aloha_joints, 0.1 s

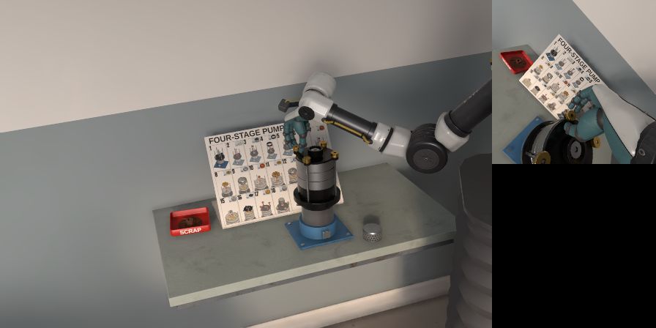R joints 32 12 83 -13 -87 38, 565 -388 281, 0 -1 -100, 71 -71 0, 27, tips 15 26 124, 24 68 125, 6 68 125, -10 41 65, -22 40 58. Torso joints 447. Base. Camera 247 947 880, 31 -85 -43, -95 -30 -9
[0.555, 0.214, 1.456, -0.232, -1.517, 0.666, 0.28, 0.015, 0.026, 0.124, 0.024, 0.068, 0.125, 0.006, 0.068, 0.125, -0.010, 0.041, 0.065, -0.022, 0.040, 0.058, 0.447, 0.000, 0.000, 0.000]

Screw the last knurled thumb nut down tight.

[0.499, 0.356, 1.559, 0.184, -1.440, 0.248, 0.28, 0.015, 0.026, 0.124, 0.024, 0.068, 0.125, 0.006, 0.069, 0.125, -0.010, 0.041, 0.066, -0.022, 0.040, 0.058, 0.447, 0.000, 0.000, 0.000]
